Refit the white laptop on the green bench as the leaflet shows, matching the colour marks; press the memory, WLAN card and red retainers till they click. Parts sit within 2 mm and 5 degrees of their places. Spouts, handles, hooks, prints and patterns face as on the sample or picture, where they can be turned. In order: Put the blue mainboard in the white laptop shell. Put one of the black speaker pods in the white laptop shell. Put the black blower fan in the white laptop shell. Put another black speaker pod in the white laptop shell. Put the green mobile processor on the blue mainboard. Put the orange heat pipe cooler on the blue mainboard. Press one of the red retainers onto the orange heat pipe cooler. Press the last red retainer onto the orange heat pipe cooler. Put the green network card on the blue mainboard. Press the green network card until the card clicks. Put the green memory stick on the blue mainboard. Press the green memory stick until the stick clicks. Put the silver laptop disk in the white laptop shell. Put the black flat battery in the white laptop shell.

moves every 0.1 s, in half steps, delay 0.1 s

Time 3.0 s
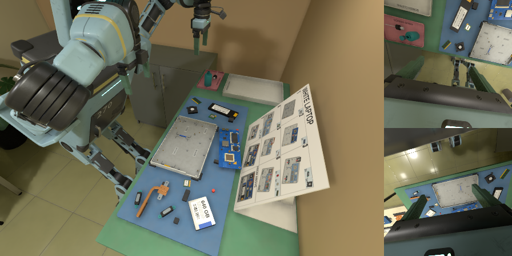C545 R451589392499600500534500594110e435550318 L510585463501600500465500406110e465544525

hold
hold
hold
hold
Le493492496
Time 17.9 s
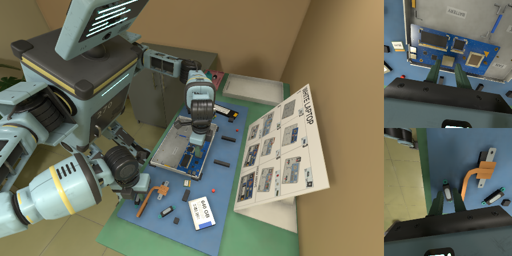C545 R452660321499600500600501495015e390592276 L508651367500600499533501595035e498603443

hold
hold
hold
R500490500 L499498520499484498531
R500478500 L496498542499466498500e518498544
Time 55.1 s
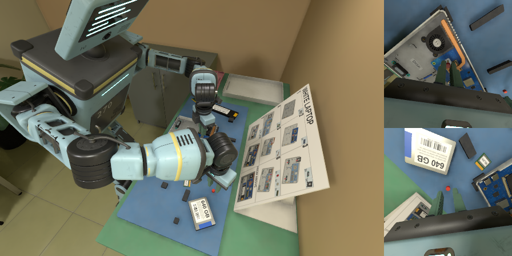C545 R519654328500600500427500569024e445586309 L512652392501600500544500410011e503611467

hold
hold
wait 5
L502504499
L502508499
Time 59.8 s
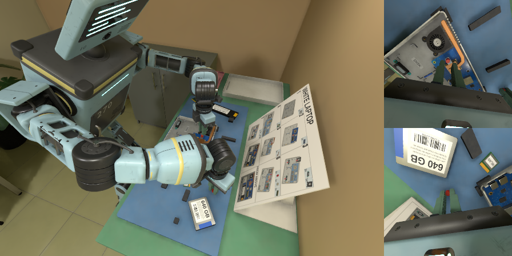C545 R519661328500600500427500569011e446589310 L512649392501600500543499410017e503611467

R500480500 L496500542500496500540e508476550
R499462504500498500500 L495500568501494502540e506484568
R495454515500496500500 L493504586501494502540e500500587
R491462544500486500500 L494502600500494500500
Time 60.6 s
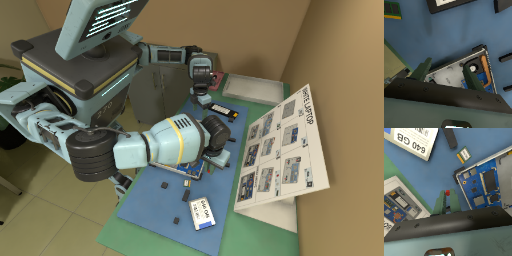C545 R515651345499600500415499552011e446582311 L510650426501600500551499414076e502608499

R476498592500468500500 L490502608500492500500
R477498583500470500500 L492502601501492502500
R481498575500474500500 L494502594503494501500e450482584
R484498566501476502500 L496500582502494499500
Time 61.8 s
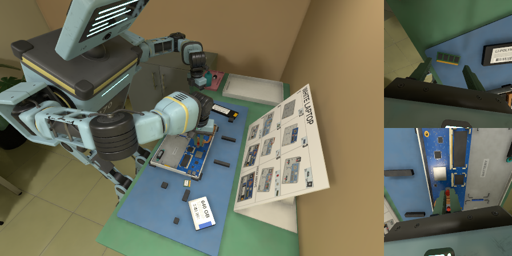C545 R506653378499600501401499514011e453582324 L507653467501600500560499420076e478604538

hold
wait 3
R502502499
R502504499
R500508500
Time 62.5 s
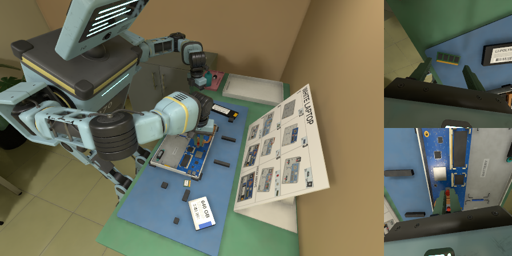C545 R506654378499600501401499514011e453582324 L507653467500600500560499420076e478604538

R500510500
R500512500
R500512500
R500516500
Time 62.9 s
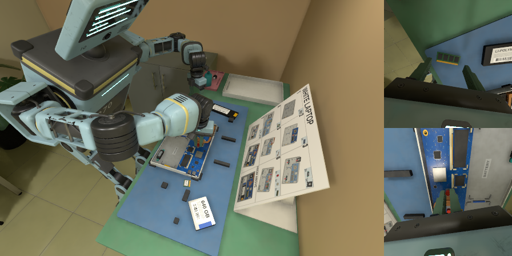C545 R506655378499600501401499514011e453583324 L507653467501600500560499420076e478604538

R500520500
R501526502
R501534502
R500540500
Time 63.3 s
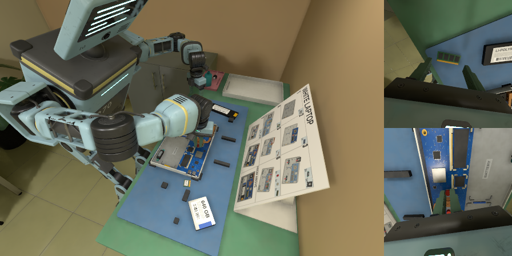C545 R506656378500600500401500515011e454583324 L506653467501600500560499420076e478604538

R500542500
hold
R500540500
R500530500
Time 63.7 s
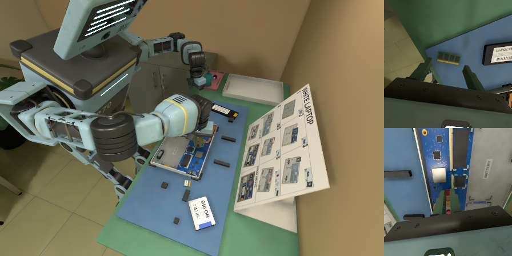C545 R506656378500600500401500515011e454583324 L506653467501600500560499420076e478604538

R500518500
R501510502
R501504502
hold
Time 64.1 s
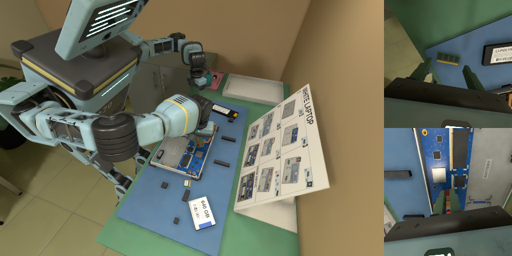C545 R506656378499600500401499514011e454583324 L507653467500600500560499420076e478604538

R501504502500500500500
hold
hold
R500500500
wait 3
R500500500500500500510
R500502500500500500506
hold
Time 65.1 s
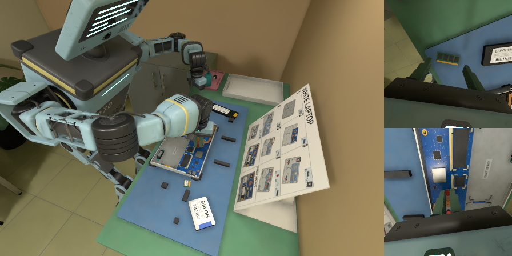C545 R506656378499600500401499514021e453583324 L507653467501600500560499420076e478604538

hold
R500496500
R500486500
R499476498500496500500
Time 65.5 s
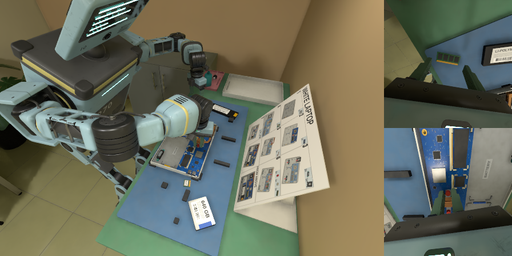C545 R506656378499600500401499514017e453583324 L507653467500600500560499420076e478604538

R498468494500484500500
R496470484500464500500
R492482473500440500500
R489496464500420500521
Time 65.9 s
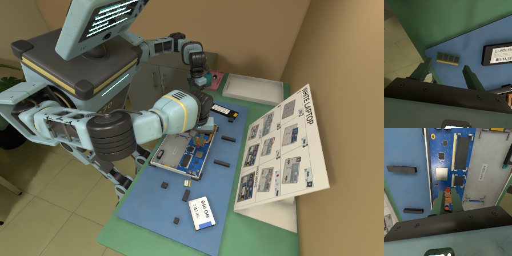C545 R506650377499600500400499501017e452581323 L507653467500600500560499420076e478604538

R489502457498408501500
R487502454498402501500
R485502454500398500500
R485502454500398500500
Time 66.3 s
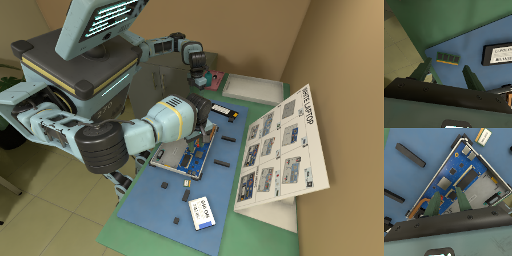C545 R503650368499600499420499439038e448582315 L507653467500600500560499420076e478604538

R485502454500398500500e474504463
R488502455500398500500e475504467
R488502455500398500500e476506468
R486504456500398500500
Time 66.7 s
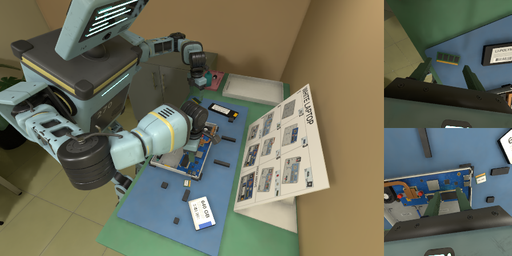C545 R500650357500600500494500400038e442584305 L507653467500600500560499420076e478604538

R486502456500400500500
R486502456500402500500
R487500458500408500500
R488502462500416500500
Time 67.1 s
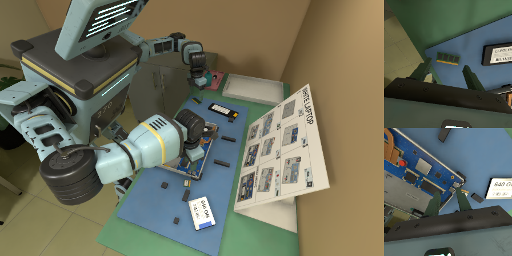C545 R497650348500600500556500417038e437586300 L507653467500600500560499420076e478604538

R490502467498424501500e484500485
R491502469498430501500e484496487
R492500473500438500500
R494500477500448500500
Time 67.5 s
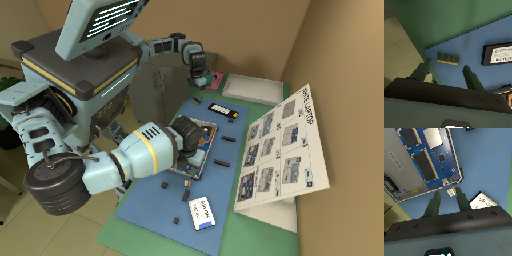C545 R495651340500600500595500467038e432587295 L507653467500600500560499420076e478604538

R495504481501456502500
R496508484501466502500
R497516492500482500500
R499518498
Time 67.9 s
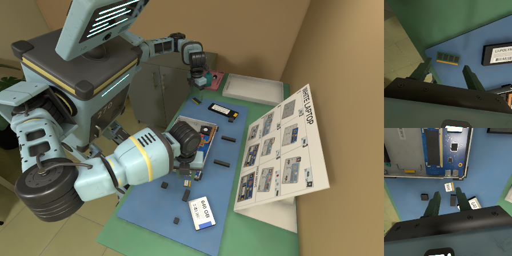C545 R494652336499600501600501495038e430588293 L507653467501600500560499420076e478604538

hold
R500502500500500500500
hold
hold
hold
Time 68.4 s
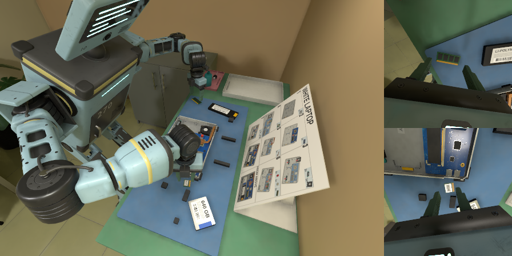C545 R494654336499600501600501497038e430590293 L507653467500600500560499420076e478604538

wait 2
R504514499500506500500
R506526500498512501500
R504530501498512501500
R503526501
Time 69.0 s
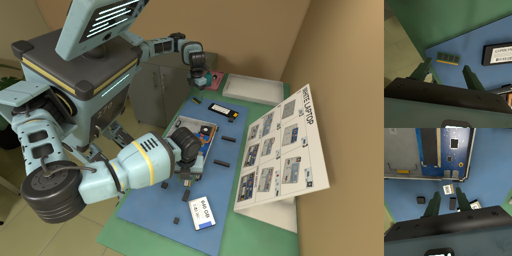C545 R494657336499600500600501492038e431591294 L507653467500600500560499420076e478604538

R500520500500502500500
R500512500
R500506500
hold
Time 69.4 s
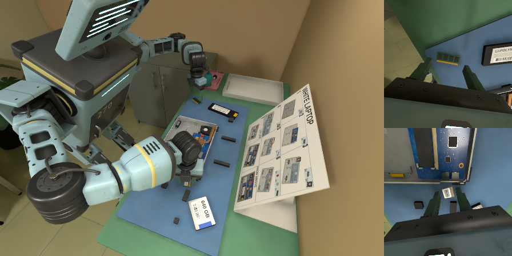C545 R494661336499600500599501490038e431593294 L507653467500600500560499420076e478604538

hold
R500500500500500500478
hold
hold
hold
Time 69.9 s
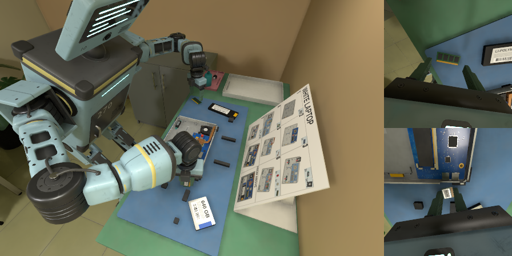C545 R495661336499600500599501490026e431593294 L507653467500600500560499420076e478604538

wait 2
R500490500
R500478500
R499464504500502500500
R501456515
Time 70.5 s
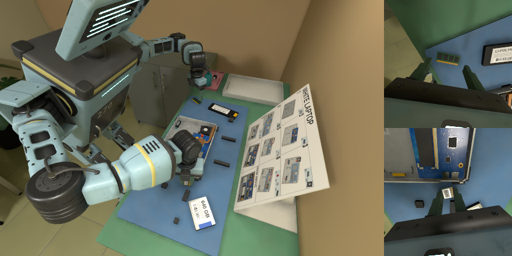C545 R494658336499600500599501490025e431591294 L507653467500600500560499420076e478604538

R504464545500508500500
R506480574500514500500e536484534
R508492591500516500500e544484544
R508498593500516500500
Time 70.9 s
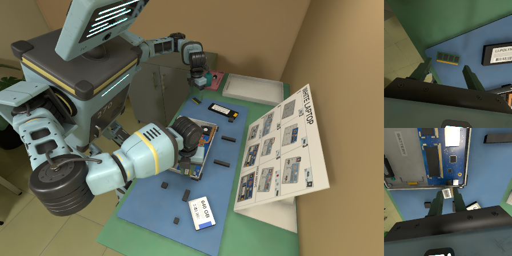C545 R495652347499600499598501483025e438587300 L507653467501600500560499420076e478604538

R506502587502514499500
R505500579502512499500
R506500568500512500500
R505502560500510500500
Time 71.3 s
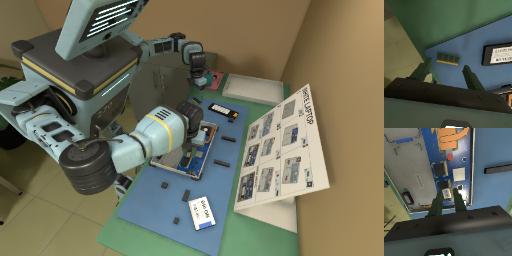C545 R497652364499600500596501473025e444587308 L507653467500600500560499420076e478604538

R505508547502508499500
R503514533502506499500
R502520516
R499522504
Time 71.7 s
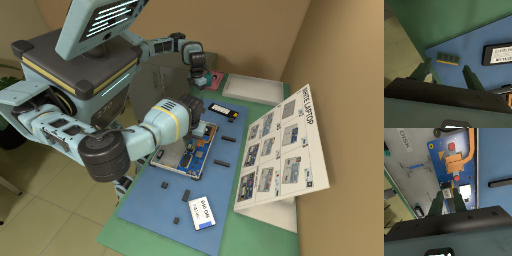C545 R497654375499600500594501467025e449589315 L507653467500600500560499420076e478604538

hold
R500504500
hold
hold
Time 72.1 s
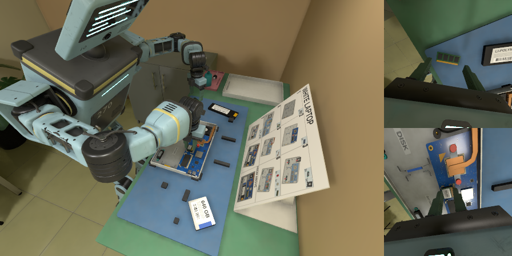C545 R497656375499600500594501467025e450590315 L507653467500600500560499420076e478604538

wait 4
R500502500
R500504500
R500508500
R500510500
R500510500
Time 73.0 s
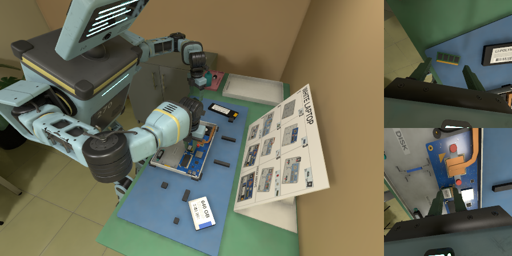C545 R497657375499600501594501467025e450591315 L507653467500600500560499420076e478604538

R500506500
hold
hold
R500502500500500500510
R500502500500500500505
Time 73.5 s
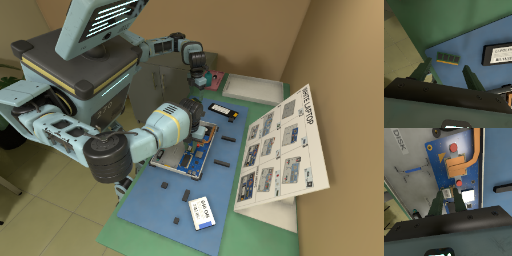C545 R497658375499600500594501467025e450591315 L507653467501600500560499420076e478604538

hold
hold
R500496500
R500492500
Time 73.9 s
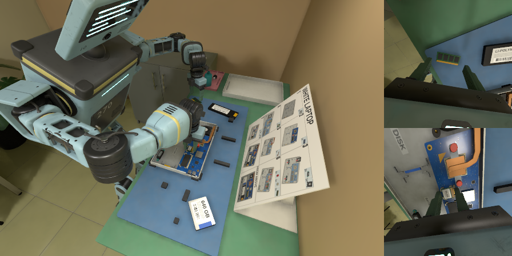C545 R497658375499600500594501467032e450591315 L507653467500600500560499420076e478604538

R500488500
R500488500
R500490500500500500470
R500492500
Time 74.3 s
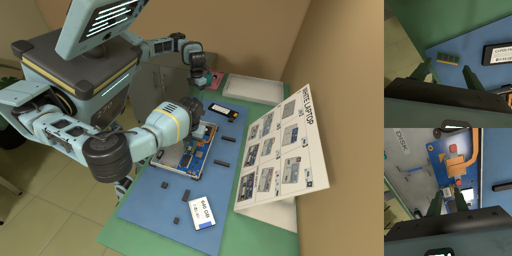C545 R497656375499600500594501467030e450590315 L507653467500600500560499420076e478604538

R500498500
R500504500
R500510500
R500514500
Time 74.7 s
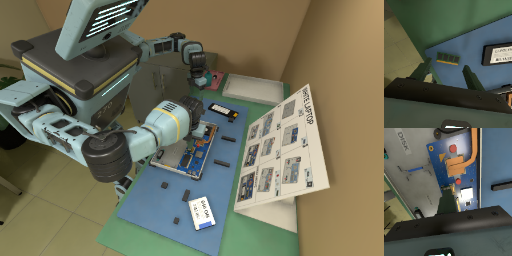C545 R497656375499600500594501467000e450590315 L507653467500600500560499420076e478604538

R500516500
R500518500e500502500
R500524500
R500532500
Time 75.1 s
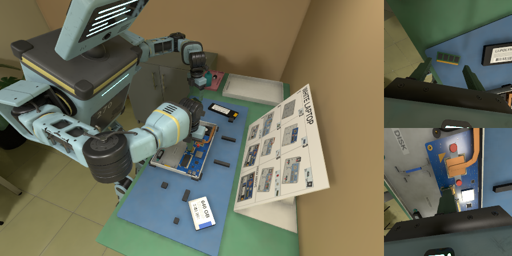C545 R497658375500600501594500467000e450590315 L506653467501600500560499420076e478604538

R500540500
R499544498
hold
hold
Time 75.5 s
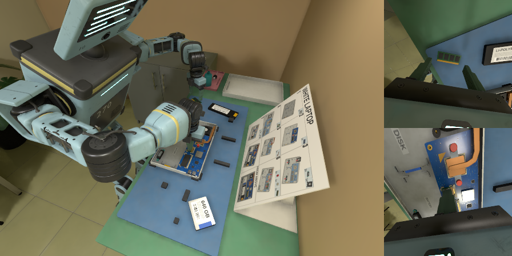C545 R497658375500600500594500467000e450591315 L506653467501600500560499420076e478604538

R500536500
R500524500
R500512500
R500500500
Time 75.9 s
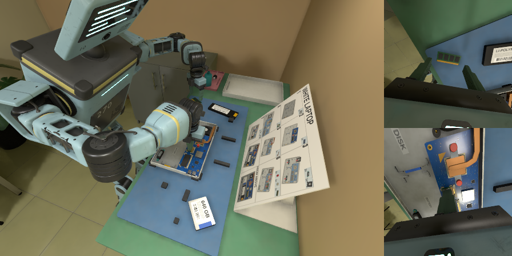C545 R497658375499600500594501467000e450591315 L506653467501600500560499420076e478604538

R500494500
hold
R500496500
hold
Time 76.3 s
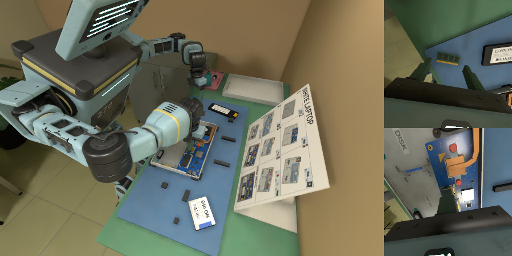C545 R497657375499600500594501467000e450590315 L507653467501600500560499420076e478604538

hold
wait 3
L503514501502498499500
L503528501502496499500
L503530501
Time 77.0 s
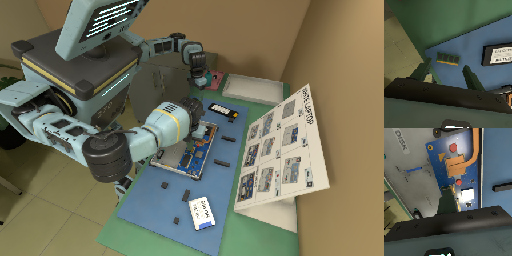C545 R497657375499600500594501467000e450590315 L507655467501600500560500420076e478605538

L503526501500498500500
L501520502
L500514500
L500508500
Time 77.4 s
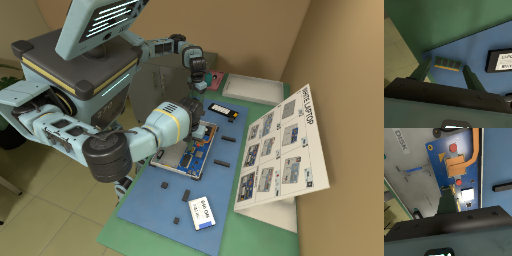C545 R497657375499600500594501467000e450590315 L507660467501600501562500421076e478606538

hold
hold
L500500500499500498478
hold
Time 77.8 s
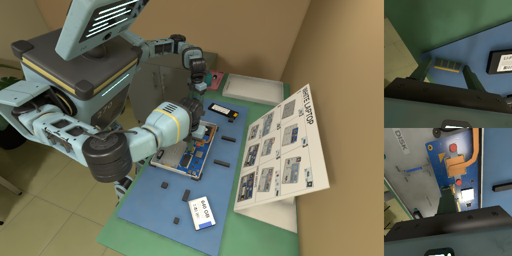C545 R497657375499600500594501467000e450590315 L507661467501600500562500421076e478607538

L500500500500500500500
hold
hold
hold
R500490500 L500488500
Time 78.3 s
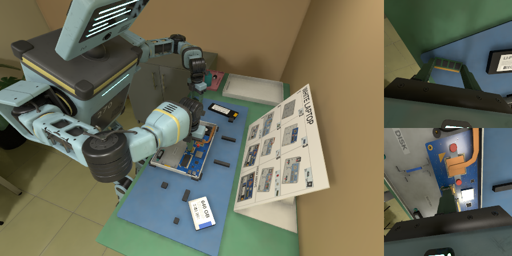C545 R497657375499600500594501467000e450590315 L507661467501600500562499421063e478607538

R501480497 L499476498
R502472487500504500500 L499464492500508500500
R504472469500512500500 L497458480500522500500
R508480442500524500500 L496468455500550500500
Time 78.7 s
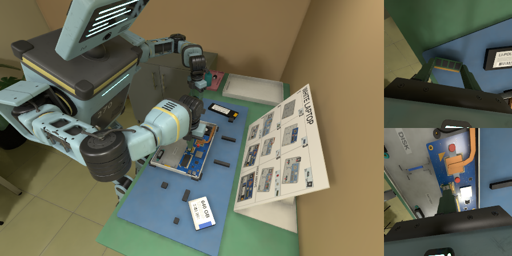C545 R498653374499600500594501466000e449588314 L507656466501600500560499420063e479606537

R512494417500534500540 L492486431501578502500
R514502399500542500540 L490496414501594502500e557510428
R516502392500546500540 L488500409500600500500e554506427
R515500390500546500540 L487500407499604498500
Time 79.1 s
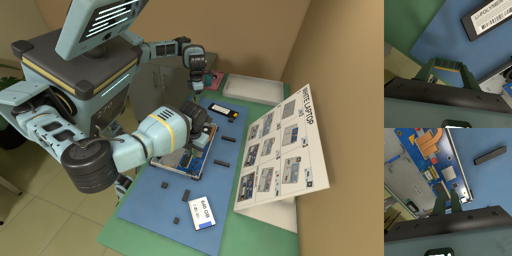C545 R500651355499600500581501441028e441587304 L506651450501600500502500400063e491607523

R516500392500544500540e469498467 L487500407500604500500
R514500399500542500540 L489500406500604500500
R514500405498538501540 L487502407498604501500
R511500415498534501530 L487502407498604501500
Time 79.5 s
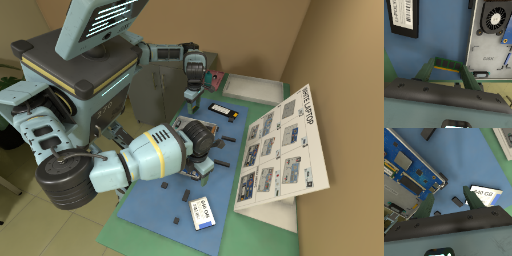C545 R504651334499600501560501420078e435587298 L503651432501600500438500421063e498609508

R510498424499532498500 L490500408500604500500e525496410
R509500433499528498500 L488498409499606498500e519490408
R508502442500524500500 L487498407499606498500e513490408
R507502450498520501500 L489500406500604500500e507492408
